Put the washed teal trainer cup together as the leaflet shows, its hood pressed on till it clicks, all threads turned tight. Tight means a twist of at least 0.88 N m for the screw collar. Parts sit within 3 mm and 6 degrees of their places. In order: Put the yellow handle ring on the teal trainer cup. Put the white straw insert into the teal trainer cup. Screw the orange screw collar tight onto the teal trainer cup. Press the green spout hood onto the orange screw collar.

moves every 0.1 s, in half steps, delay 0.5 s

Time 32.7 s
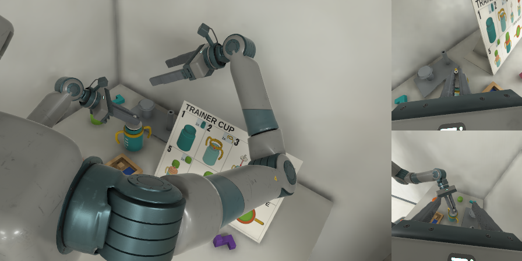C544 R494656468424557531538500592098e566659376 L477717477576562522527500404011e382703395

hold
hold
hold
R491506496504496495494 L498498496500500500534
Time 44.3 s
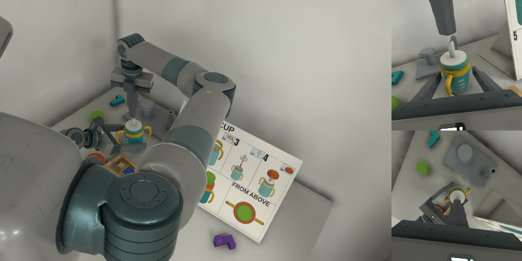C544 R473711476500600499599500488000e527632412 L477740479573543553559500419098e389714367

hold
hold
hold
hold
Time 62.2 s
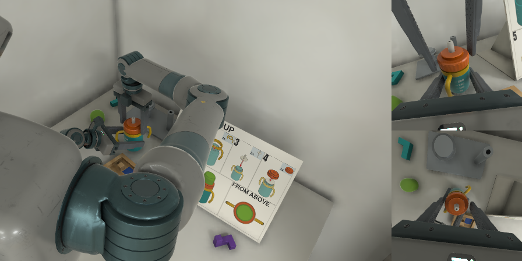C544 R473724476501600501589499455084e525639411 L477740479573543553559500419070e390714366

R499498498500500500460
R499498498500500500460
R499498498500500500460
R501498497500500500490
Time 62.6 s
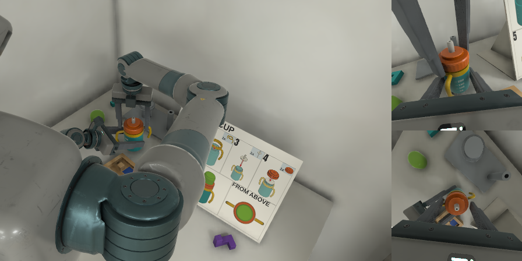C544 R473724476502600501600498496084e525638411 L477740479573543553559500419070e390714366

R501498497500500500490
R501498497501500502490
hold
hold
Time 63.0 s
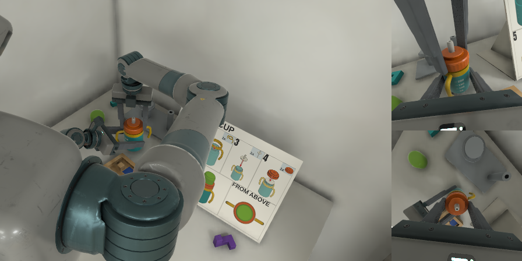C544 R473724476502600501600498496069e525638411 L477740479573543553559500419070e390714366

R499498498500500500500 L499498498501500497500
hold
hold
hold
hold
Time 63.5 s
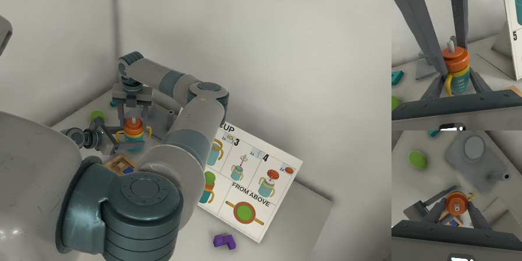C544 R473724476501600501600499496069e525638411 L477740479573543553559500419070e390714366

R501498497501544502500
R501498497501588502500
R501498497501622502500
R499498498501634502500e495512498
R499498498503638501500
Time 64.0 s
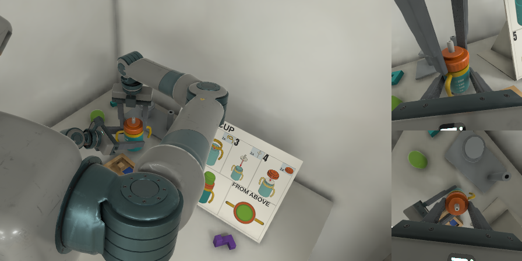C544 R473724476502600501600498496069e525638411 L477740479573543553559500419070e390714366

R501498497503638501500
R501498497503638501500
R501498497503638501500e496512497
R501498497503638501500
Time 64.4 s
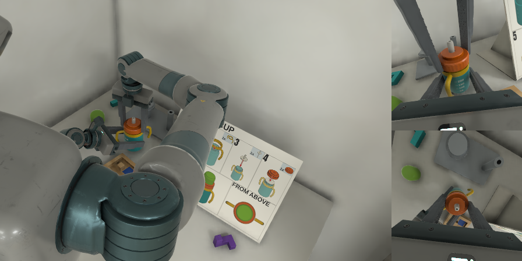C544 R473724476501600501587499451069e525640411 L477740479573543553558500419070e390714367

R501498497503638501500
R501498497503638501500
R501498497503638501500
R501498497503638501500e494516497
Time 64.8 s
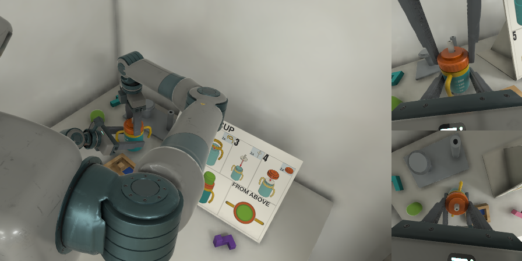C544 R473724476501600500526500403069e524642410 L477740479573542553558501419070e389714366

R501498497503638501500
R501498497502638499500
R501498497502638499500
R501498497502638499500e489518497
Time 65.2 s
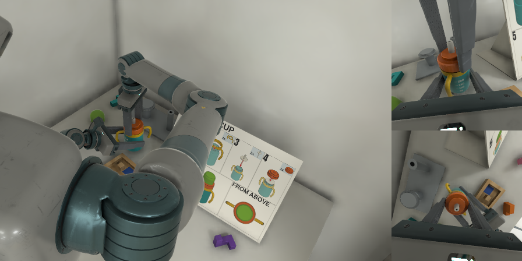C544 R473724476501600500458501409069e524644410 L477740479574542553558501419070e389714366

R501498497502638499500
R501498497502640499500
R501498497502640499500
R500498496502638499500e487522493
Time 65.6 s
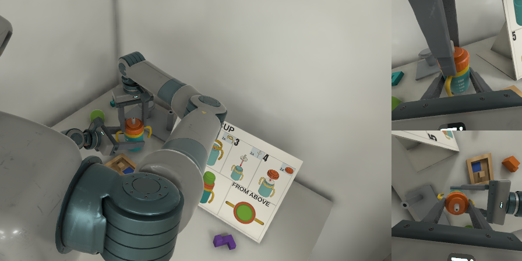C544 R473724476500600501403501476069e524648408 L477739479574541553558500419070e389714366

R500498496500634500500
R500498496500620500500
R501498497500604500500
R501498497500586500500
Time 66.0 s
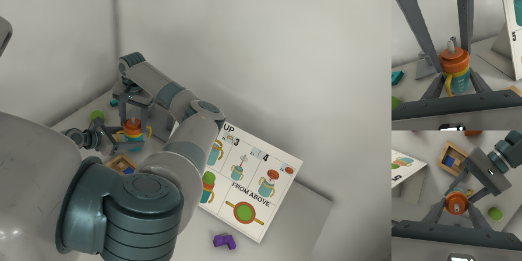C544 R473725477501600501410500544069e523651407 L477739479574541553558500419070e389714366

R501498497500570500500e488508499
R501498497500546500500
hold
hold
